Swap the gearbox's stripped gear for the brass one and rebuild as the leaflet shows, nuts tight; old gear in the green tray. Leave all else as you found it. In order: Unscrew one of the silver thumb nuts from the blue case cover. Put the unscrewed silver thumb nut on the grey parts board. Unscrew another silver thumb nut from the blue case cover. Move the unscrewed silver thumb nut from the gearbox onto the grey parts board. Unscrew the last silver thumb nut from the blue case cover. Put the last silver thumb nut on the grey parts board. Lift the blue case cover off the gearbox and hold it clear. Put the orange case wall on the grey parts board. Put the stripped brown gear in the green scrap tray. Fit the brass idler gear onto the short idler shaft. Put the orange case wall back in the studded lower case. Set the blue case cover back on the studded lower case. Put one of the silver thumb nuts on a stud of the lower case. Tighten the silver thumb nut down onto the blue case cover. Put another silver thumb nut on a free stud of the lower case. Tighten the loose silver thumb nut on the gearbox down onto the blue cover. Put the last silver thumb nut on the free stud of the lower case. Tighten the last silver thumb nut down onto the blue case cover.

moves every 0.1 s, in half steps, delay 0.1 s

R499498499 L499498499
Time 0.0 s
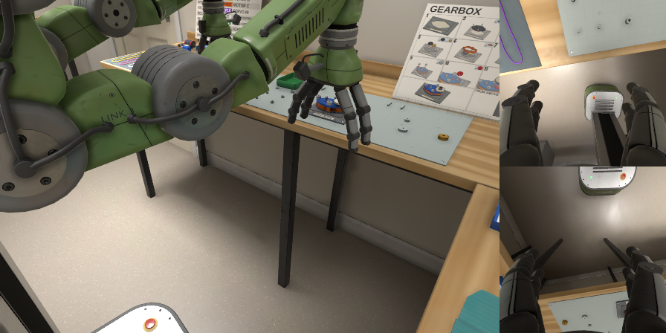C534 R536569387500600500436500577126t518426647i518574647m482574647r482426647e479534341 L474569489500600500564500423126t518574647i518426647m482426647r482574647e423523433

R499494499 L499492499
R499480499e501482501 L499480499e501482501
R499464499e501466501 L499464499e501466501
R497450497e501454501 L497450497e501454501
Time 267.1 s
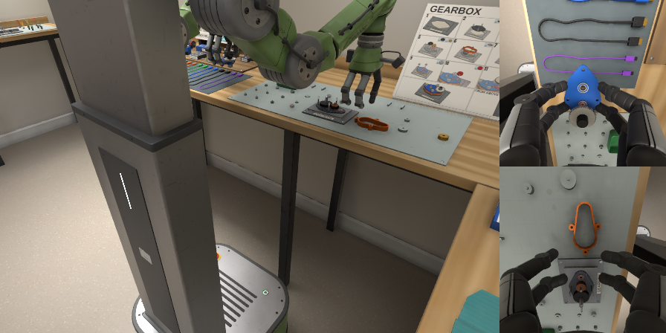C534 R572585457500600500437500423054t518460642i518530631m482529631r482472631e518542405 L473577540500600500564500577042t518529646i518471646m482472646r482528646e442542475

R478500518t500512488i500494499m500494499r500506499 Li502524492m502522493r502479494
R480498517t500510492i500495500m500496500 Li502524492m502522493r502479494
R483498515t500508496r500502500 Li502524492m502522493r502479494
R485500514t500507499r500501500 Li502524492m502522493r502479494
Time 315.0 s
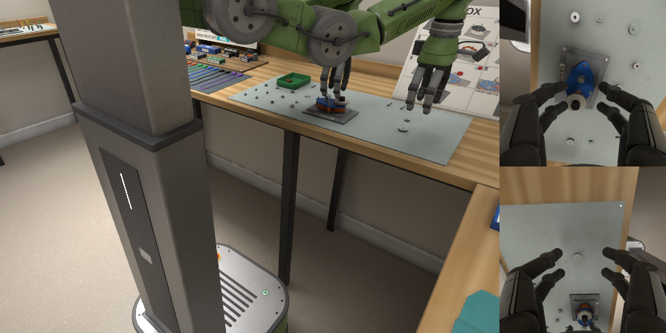C534 R603575432500600500436500423059t518462647i518538646m482538646r482462647e533532406 L560579473500600500531500595038t518527646i518473646m482472646r482528646e483527465

L530488545500396500500t500497499i500504499m500504499r500496499
L527496544500394500500t500490497i500515496m500515496r500485496
L522496543502394499500t500498500i500503500m500503500r500497500
L519496542501394497500t500495500i500507499m500507499r500493499
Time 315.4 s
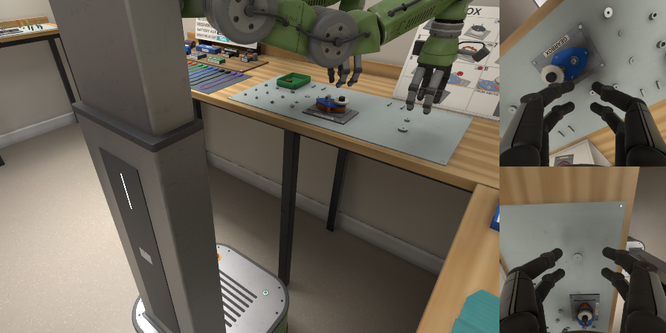C534 R603576432500600500436500423059t518462647i518538646m482538646r482462647e533532406 L566578482499600500455500589016t518517645i518484644m482484644r482516644e490519470

L515498540501394497500t500489496i500515494m500515494r500484494
L513500537500396500500t500500501i500501500m500501500r500499500e520486518
L510508531500396500500t500505502i500493503m500494503r500507503e518500517
L505520527502396499500e511502514
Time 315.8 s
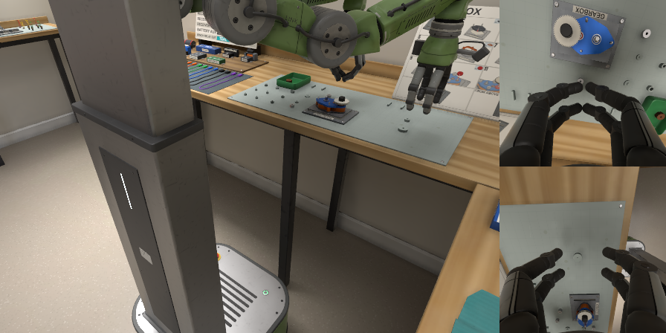C534 R603576432500600500436500423059t518462647i518538646m482538646r482462647e533533406 L570579490499600500405499531012t518515645i518487644m482487644r482512644e494516474

Re503496501 L496534517501394497500e500514507
R497496499e503494501 L489542505501400497500e492526502
Re504500502 L485542498500420500500
L488534496500444500500m500499500
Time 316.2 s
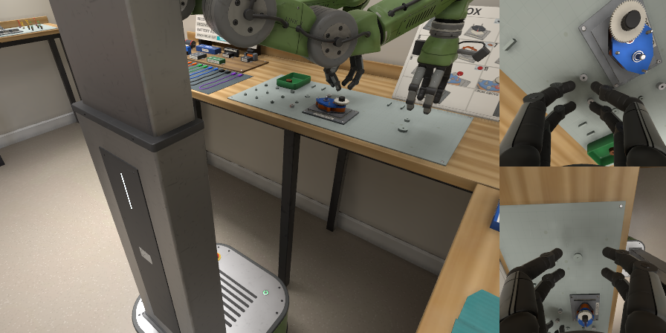C534 R603575432500600500436500423059t518462647i518538646m482538646r482462647e533532406 L569587493500600500408500462022t518519647i518481647m482482647r482519647e494520474

L493520497501470497500
hold
L497498499500498500500
hold
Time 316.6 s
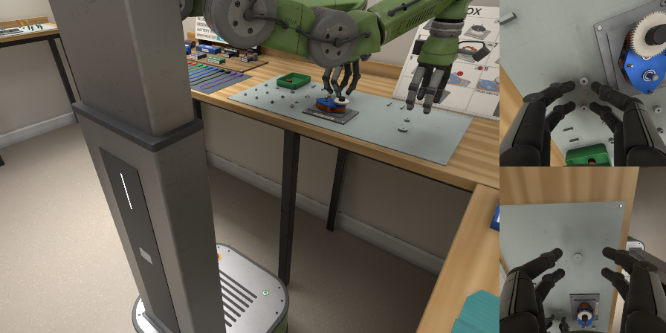C534 R603575432500600500436500423059t518462647i518538646m482538646r482462647e533532406 L568590492500600500414500449022t518519647i518481647m482481647r482519647e493521474

hold
L496514500
L494528499
L494528499
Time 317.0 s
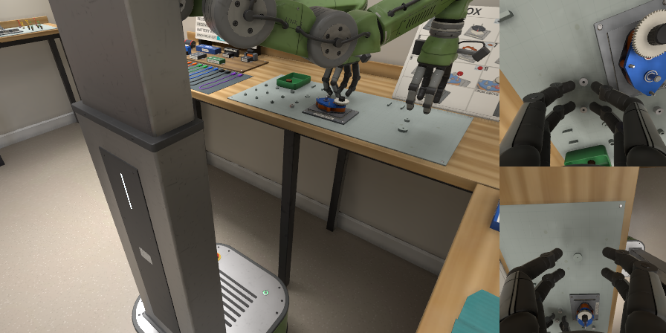C534 R603575432500600500436500423059t518462647i518538646m482538646r482462647e533532406 L568592492500600500414500449022t518519647i518481647m482481647r482519647e493521474

L497520499
L497510499
hold
Lt500497500i500503500m500503500r500497500
Lt500495500i500505500m500505500r500495500
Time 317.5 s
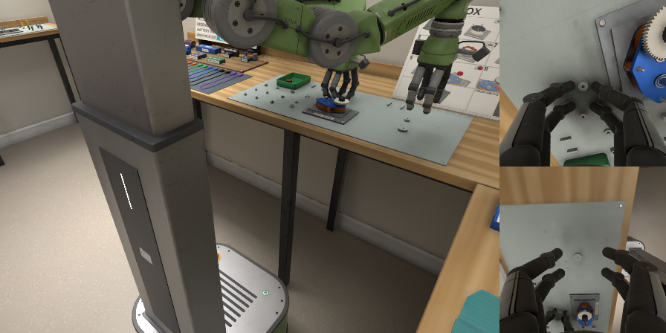C534 R603575432500600500436500423059t518462647i518538646m482538646r482462647e533532406 L568595492500600500414500449022t518519647i518481647m482481647r482519647e493523474

Lt500495500m500505500r500495500
Lt500495500i500505500m500505500r500495500
Lt500496500i500505500m500505500r500495500
Lt500497498i500505498m500504498r500496498
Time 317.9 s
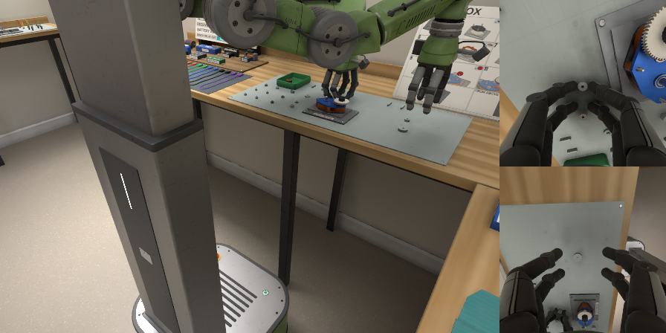C534 R603575432500600500436500423059t518462647i518538646m482538646r482462647e533532406 L568595492500600500414500449012t518514647i518485647m482487647r482514647e493523474

Lt500497498i500505498m500503498r500496498
Lt500495498i500507497m500504498r500495498
Li500507498
Lr500498500
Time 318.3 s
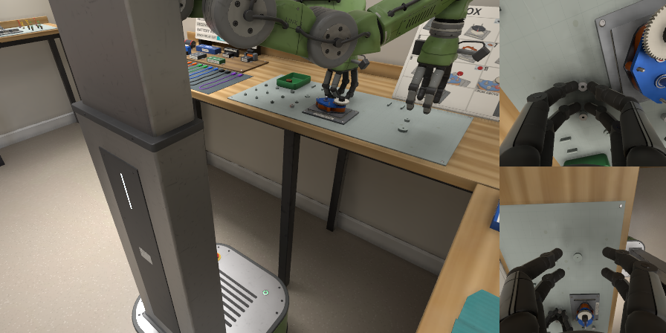C534 R603575432500600500436500423059t518462647i518538646m482538646r482462647e533532406 L568596492500600500414500449011t518513646i518486646m482491645r482509645e493523474

hold
hold
L497494499
L497488499
L497482499
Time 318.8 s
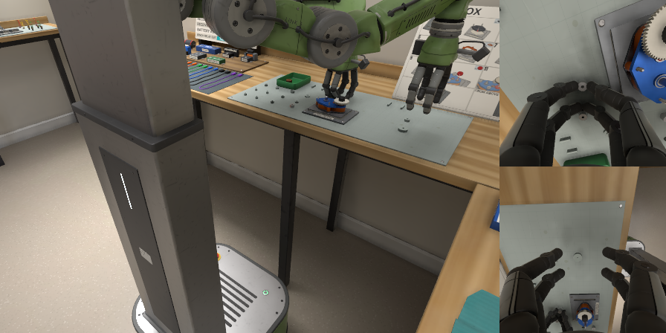C534 R603575432500600500436500423059t518462647i518538646m482538646r482462647e533532406 L568595492500600500414500449010t518513646i518486647m482493644r482508645e493523474

L497480499
L497486499
hold
hold
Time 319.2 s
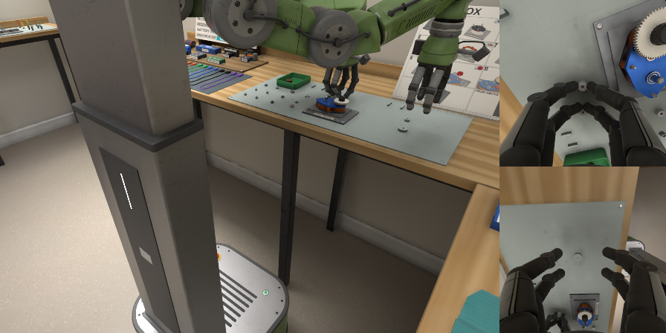C534 R603575432500600500436500423059t518462647i518538646m482538646r482462647e533532406 L568592492500600500414500449010t518513646i518486647m482493644r482508645e493522474

L497480499
L495462496
L484450482
L470450467
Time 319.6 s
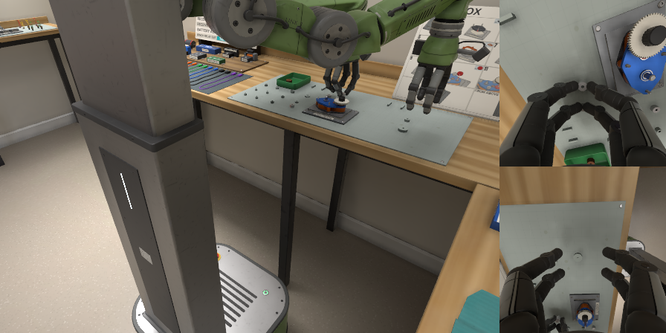C534 R603575432500600500436500423059t518462647i518538646m482538646r482462647e533532406 L567587491500600500414500449010t518513646i518486647m482493644r482508645e491520473

L464464457
L463482452
L468496459
L477500470
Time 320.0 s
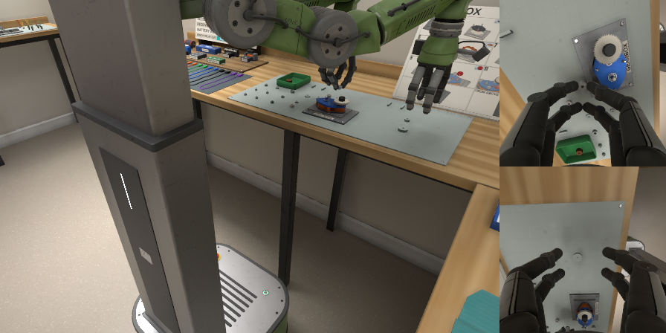C534 R603575432500600500436500423059t518462647i518538646m482538646r482462647e533532406 L560581482501600500414501449010t518513646i518486647m482493644r482508645e483520468

L487500487
L495498496
hold
hold
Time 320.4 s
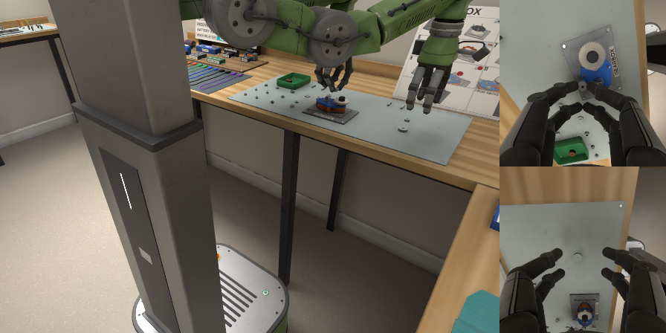C534 R603575432500600500436500423059t518462647i518538646m482538646r482462647e533532406 L559581479500600500414500449010t518513646i518486647m482493644r482508645e482520468

hold
hold
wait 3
L499506494
L502514487
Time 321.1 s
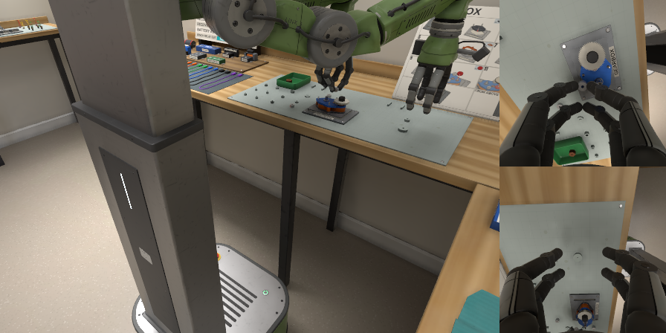C534 R603575432500600500436500423059t518462647i518538646m482538646r482462647e533532406 L558581479500600500414500449010t518513646i518486647m482493644r482508645e482520468

L503516489
L501512494
L499508498
L497506499
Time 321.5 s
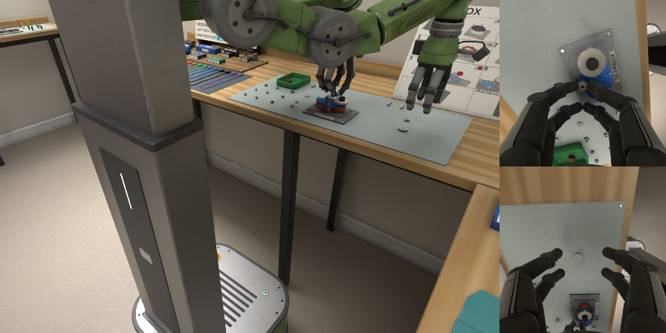C534 R603575432500600500436500423059t518462647i518538646m482538646r482462647e533532406 L559584477500600500414500449010t518513646i518486647m482493644r482508645e483521467

L497504499
L497504499
L497504499
L497504499500506500500
